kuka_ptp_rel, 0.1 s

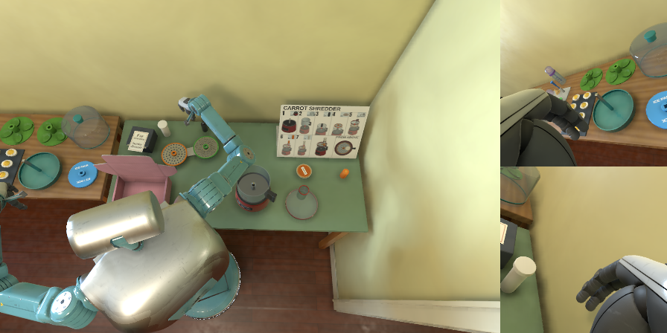R joints 19 49 4 93 48 -69 0, 506 -479 236, 9 -2 -100, 100 -1 9, 50, tips 15 14 124, 22 79 125, 4 80 125. L joints 69 41 -41 104 50 -98 39, 536 250 402, 0 1 -100, -100 1 0, 66, tips 15 -6 124, 21 -87 125, 4 -87 125. Torso joints 439. Base. Camera -285 -134 1468, 29 -28 -92, -69 -73 0

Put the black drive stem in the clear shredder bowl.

R: PTP_REL {A1 0.91, A2 -0.45, A3 -0.83, A4 -5.25, A5 1.67, A6 2.26, A7 -4.41}
